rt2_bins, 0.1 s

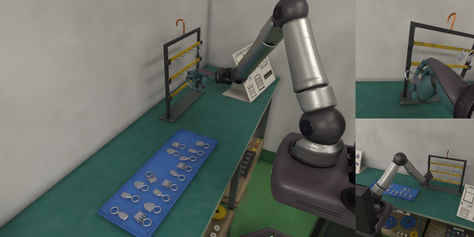R 601 -253 994, 62 34 -70, 78 -40 49, 17, tips 17 25 107, 18 68 108, 6 45 63, -10 42 56, -22 42 51. Base. Camera 148 719 1496, 40 -74 -54, -89 -46 -1

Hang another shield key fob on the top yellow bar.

0 131 108 137 144 124 108 252 128 128 128 128 128 128 128 128 128 128 128 128 128 128 128 128 128 128
